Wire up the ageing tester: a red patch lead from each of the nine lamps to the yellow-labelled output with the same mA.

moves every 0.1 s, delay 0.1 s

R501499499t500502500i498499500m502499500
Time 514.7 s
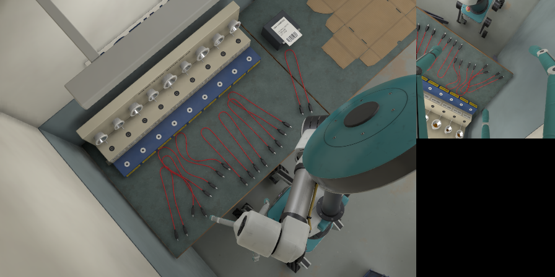C580 R526772235500600500431500428175t500404700i583548700m417548700e579743295

Rt500509500i492495501m508495501
Rt500527505i475486506m525486506
Rt500535506i470483506m530483506
Rt500535504i470483504m530483504
Rt500530500i470482501m530482501
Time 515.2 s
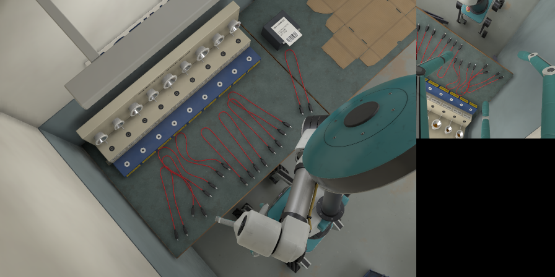C580 R526772235500600500431500428113t500438705i555532706m445532706e579743295

Rt500522498i470483498m530483498
Rt500517496i471483495m529483495
Rt500513495i475486494m525486494
hold
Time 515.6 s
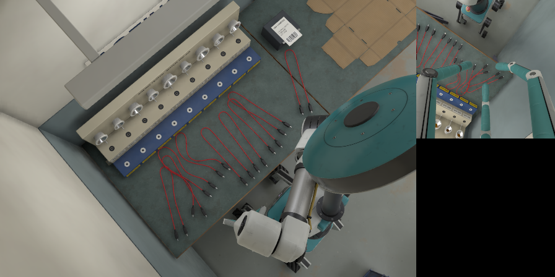C580 R526772235500600500431500428034t500468702i517510703m483510703e579743296

R500500498
hold
hold
hold
hold
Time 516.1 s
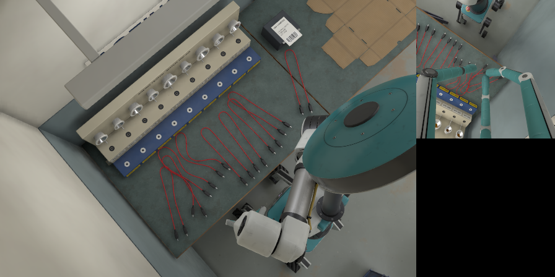C580 R526772235500600500431500428014t500474699i506504700m494504700e579743295

hold
hold
R501498498
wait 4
R500500499
Re499498503
R500501499e500495505
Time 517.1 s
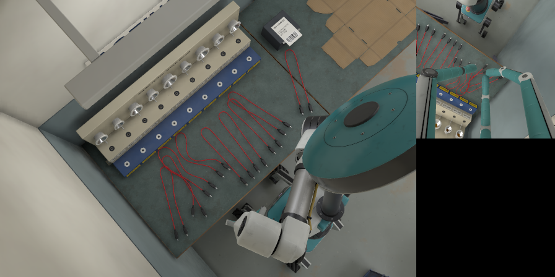C580 R526772234500600500431500428014t500474699i506504700m494504700e579743295

Re501491507
Re502488508
Re502485509
Re503483510
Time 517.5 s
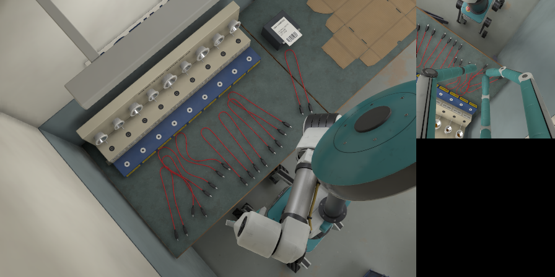C580 R526772234500600500431500428014t500474699i506504700m494504700e580739297

Re503481510
Re503480510
Re503479509
Re504480508
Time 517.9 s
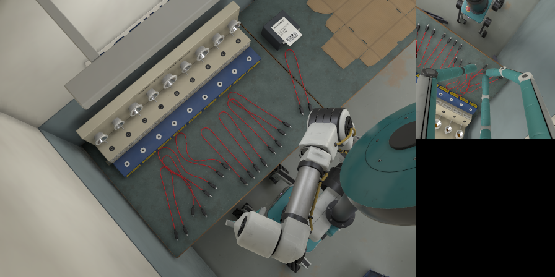C580 R526772234500600500431500428014t500474699i506504700m494504700e581732300

Re504480507
Re503482506
R500499499e503484505
R501499498e502486504
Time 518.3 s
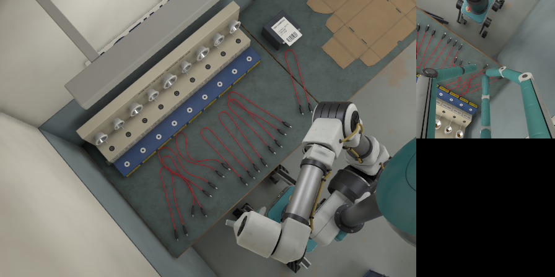C580 R526772234500600500431500428014t500474699i506504700m494504700e583726301

R501498498e501489503
Re501492502
hold
R500499499
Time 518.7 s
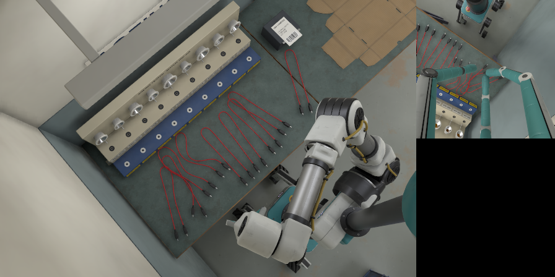C580 R526772234500600500431500428014t500474699i506504700m494504700e583722302

hold
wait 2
R500499498
R494500501500499503500
R484502506498497507500
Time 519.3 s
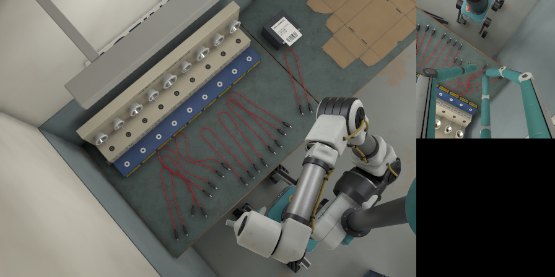C580 R526772234500600500431500428014t500474699i506504700m494504700e583722302

R471503513497494513500e503504521
R457504522496491519500e506506530
R445503529497486525500e509509538
R437502535498481531500e511513547
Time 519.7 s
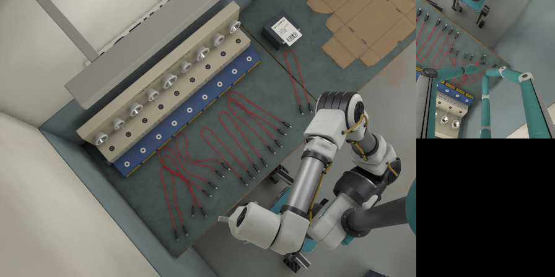C580 R515773239485599496437488423014t500474699i506504700m494504700e585724310

R433500540501476536500e514518554
R435498542504472539500e518522559
R442496540508467541500e521527562
R454496534512463542500e525531563
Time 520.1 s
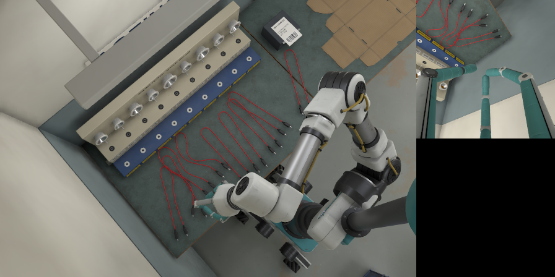C580 R491773253450586489469470410014t500474699i506504700m494504700e590730328

R470497525515460542500e528534561
R488500513517459541500e531536558
R504504502518460539500e531537553
R519508492518461536500e530537547
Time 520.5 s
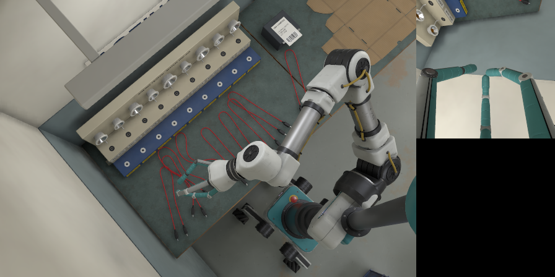C580 R479771261424560473523485404014t500474699i506504700m494504700e600741346

R530510485516464532500e528535540
R536511481514468527500e526532534
R537511481511473522500e523526526
R532509484509479517500
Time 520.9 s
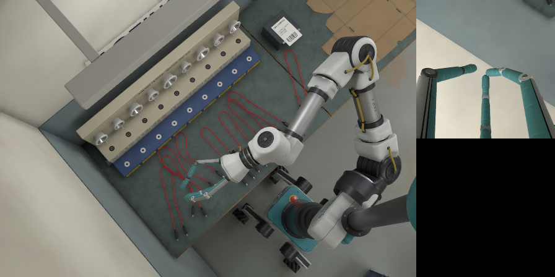C580 R488773255422539451558517420014t500474699i506504700m494504700e608751357

R523506488506486511500
R513503492503492506500
hold
hold
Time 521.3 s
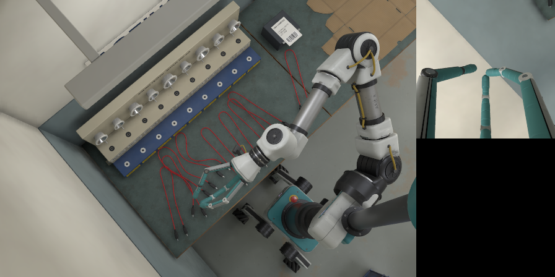C580 R496774251426533442567530432014t500474699i506504700m494504700e611755360

hold
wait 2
R499498498500500501500
R500495498500499502500
R500490497500498505500e503503502
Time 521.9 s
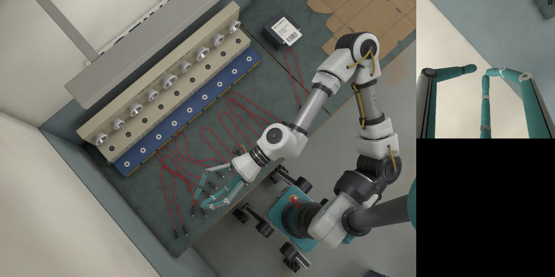C580 R496774251426533441567530432014t500474699i506504700m494504700e611755361

R501485497500497507500e505503503
R501481496500497510500e505504504
R503478496501496512500
R505476495501494513500e505509506
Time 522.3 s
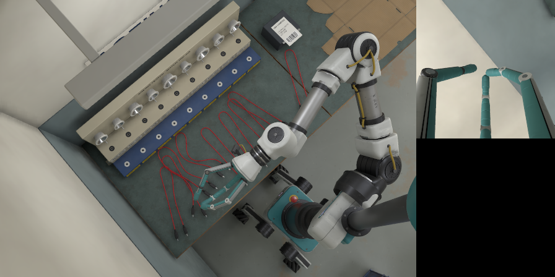C580 R496769250425527439566536434014t500474699i506504700m494504700e612756361

R507475495502493515500e506510507
R510475495503492517500e506512507
R514476493504491518500e507512508
R518480493506490519500e509513509
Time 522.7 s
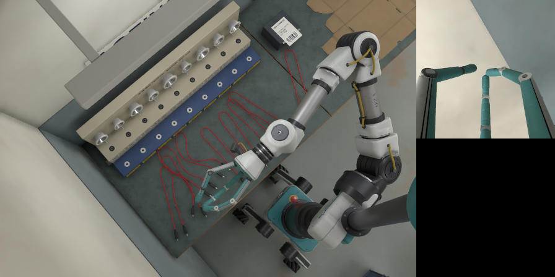C580 R499760249427516434564549441014t500474699i506504700m494504700e614759363

R521484493507489519500e509514509
R523492493510488520500
R525499493512488519500
R526509493515488519500
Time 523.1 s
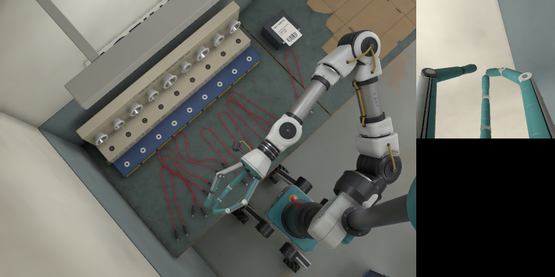C580 R506755247433507427558567454014t500474699i506504700m494504700e616763365

R526518495517489517500
R524528498520489516500
R521538503522490515500e515510508
R517547507524492513500e509518508
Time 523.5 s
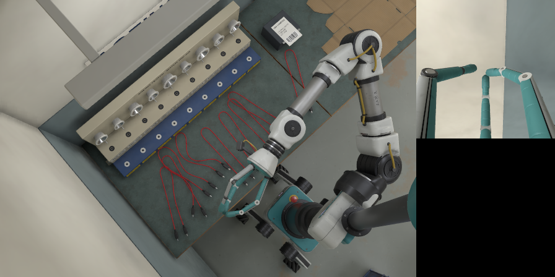C580 R515762245440510420547585475014t500474699i506504700m494504700e620765367

R511557514526494511500e504529510
R505564521529496509500e505526509
R499569528530498508500e507524508
R494570535531501507500e511517507
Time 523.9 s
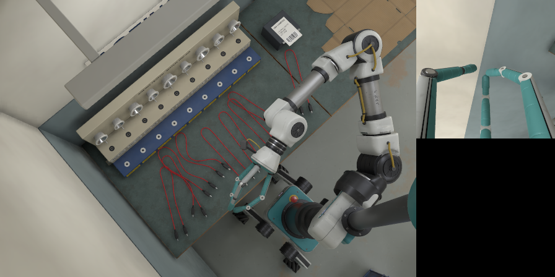C580 R519781250444526422537593504014t500474699i506504700m494504700e622773370

R491569541531503506500e511516506
R488568547531505504500e511515506
R485564553530506503500e510515505
R484559556528508502500e510512504
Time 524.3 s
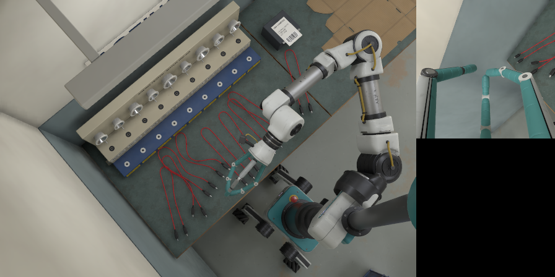C580 R516805265439547436532589534014t500474699i506504700m494504700e625778372

R483553558527509502500e510510504
R484547559525510502500e511510504
R485540558523510502500e510508503
R486533556521510501500e507508502
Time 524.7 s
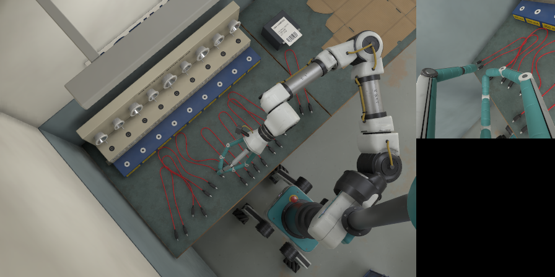C580 R511824286433561458534576555014t500474699i506504700m494504700e628781373

R488528551519509501500e507506502
R490522545516509501500e506507502
R492517538513507501500e505506501
R494512530510506501500e505505501
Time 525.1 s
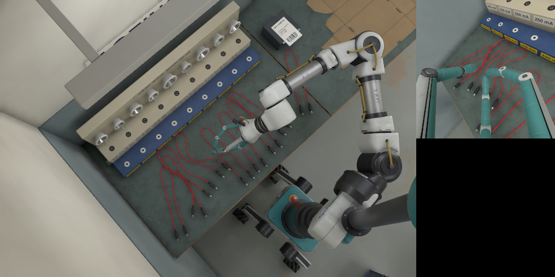C580 R507834305429567478540564565014t500474699i506504700m494504700e630783373

R496508522508505500500e503505501
R498504513e503503501
R499502506e503502501
hold
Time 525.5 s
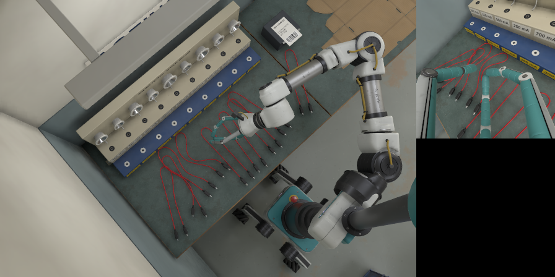C580 R506837313428568486543559568014t500474699i506504700m494504700e630784374

hold
hold
hold
hold
hold
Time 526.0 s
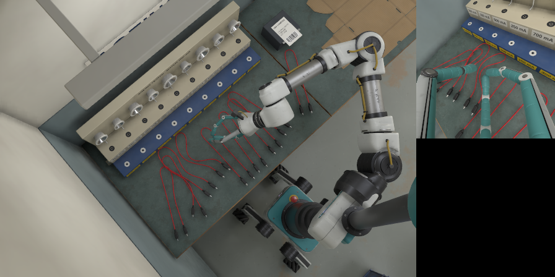C580 R506837313428568487543559568014t500474699i506504700m494504700e630784373

R500498498
hold
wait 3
B500504501
R500499498 B501515503
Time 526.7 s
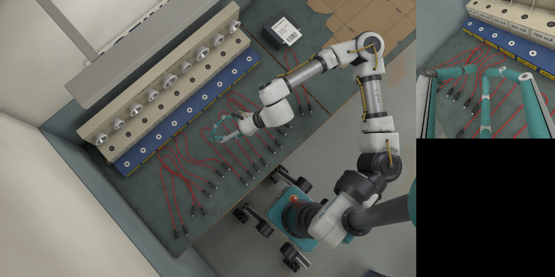C580 R506837313428568487543559568014t500474699i506504700m494504700e630783373

B503531505
R495500494501500500500 B504545507
B504555509
B504559510
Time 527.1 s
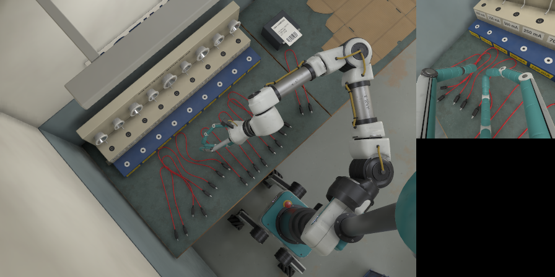C580 R491837299428568485541559569014t500474699i506504700m494504700e611783362

R500499497 B504558509
B504552509
B504543508
B503530506
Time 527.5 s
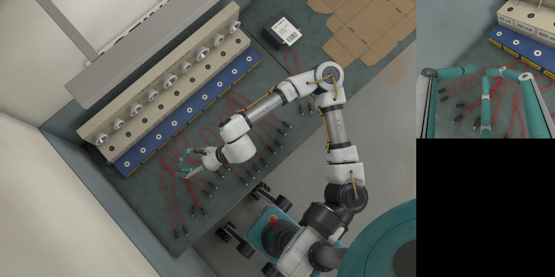C580 R471837279429568484540558571014t500474699i506504700m494504700e593783346

B501515503
hold
hold
hold
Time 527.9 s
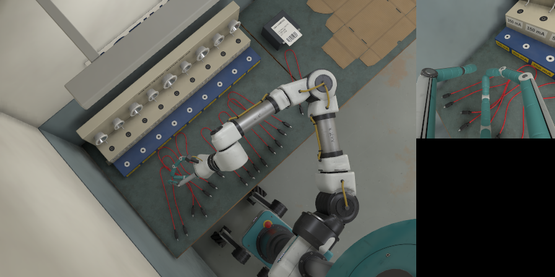C580 R469837277428568484539559571014t500474699i506504700m494504700e592784344

hold
hold
hold
hold
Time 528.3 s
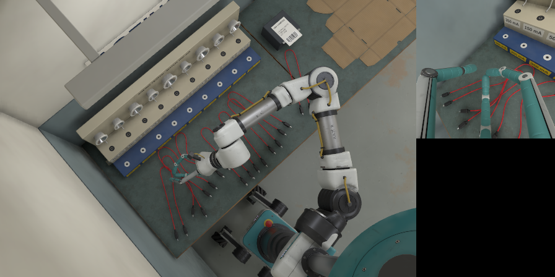C580 R469837277428568483539559571014t500474699i506504700m494504700e590784344

hold
hold
R501500498
R504503497501498496500
R508507495501495491500
